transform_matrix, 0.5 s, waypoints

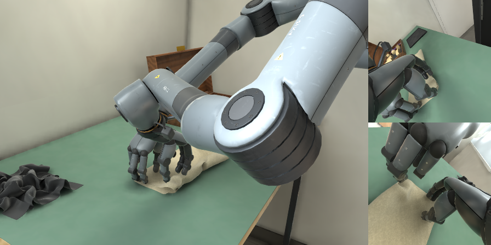R 504 139 800, -1 -7 -100, 2 100 -7, 40, tips 17 18 123, 26 75 124, 6 75 124, -13 40 67. L 406 166 845, -1 0 -100, 16 99 -1, 36, tips 16 -20 124, 26 -73 124, 6 -73 125, -13 -40 67. Base. Camera 42 745 1224, 48 -81 -34, -85 -52 4
right matrix: -1.000 0.016 -0.010 0.504 0.017 0.998 -0.067 0.139 0.009 -0.067 -0.998 0.800; gripper: 0.040; thumb: 0.017 0.018 0.123; index: 0.026 0.075 0.124; middle: 0.006 0.075 0.124; ring: -0.013 0.040 0.067
left matrix: -0.988 0.155 -0.012 0.406 0.155 0.988 -0.004 0.166 0.011 -0.006 -1.000 0.845; gripper: 0.036; thumb: 0.016 -0.020 0.124; index: 0.026 -0.073 0.124; middle: 0.006 -0.073 0.125; ring: -0.013 -0.040 0.067
base: 0.000 0.000 0.000

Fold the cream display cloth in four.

right matrix: -1.000 0.017 -0.010 0.504 0.017 0.998 -0.067 0.138 0.009 -0.067 -0.998 0.794; ring: -0.013 0.040 0.066
left thumb: 0.017 -0.020 0.124
